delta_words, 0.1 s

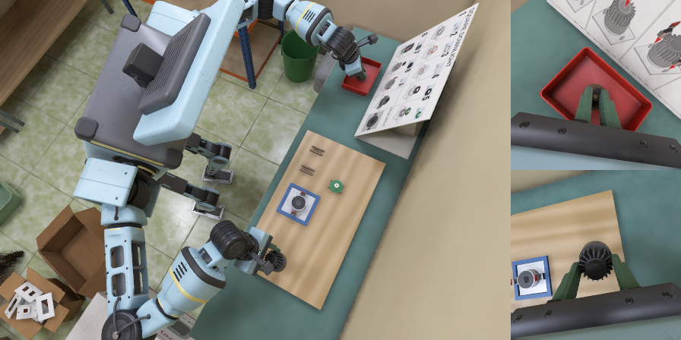R -42 908 28, 43 88 -19, -44 3 -90, 50. L 303 1001 694, 53 85 1, 2 0 -100, 13. Base. Camera 1025, -9 95 31, 100 10 0

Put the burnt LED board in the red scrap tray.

R right 0 close 10 L down 1 tipaway 0 open 17 B500500500
